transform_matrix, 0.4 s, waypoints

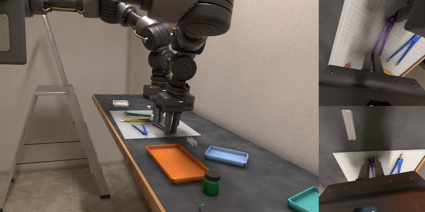R 532 -144 17, 0 18 -98, -100 0 0, 15. L 545 -38 24, 0 1 -100, -100 -10 0, 7. Base. Camera 105 -786 257, 50 84 -21, 87 -50 6
right matrix: 0.003 -1.000 0.002 0.532 -0.983 -0.003 0.181 -0.144 -0.181 -0.002 -0.983 0.017; gripper: 0.015
left matrix: 0.097 -0.995 0.000 0.545 -0.995 -0.097 0.006 -0.038 -0.006 0.000 -1.000 0.024; gripper: 0.007
base: 0.000 0.000 0.000

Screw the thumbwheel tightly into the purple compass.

right matrix: 0.005 -1.000 0.003 0.532 -0.983 -0.005 0.184 -0.143 -0.184 -0.004 -0.983 0.016; gripper: 0.008
left matrix: 0.156 -0.988 0.000 0.546 -0.988 -0.156 -0.003 -0.039 0.003 0.000 -1.000 0.024; gripper: 0.022
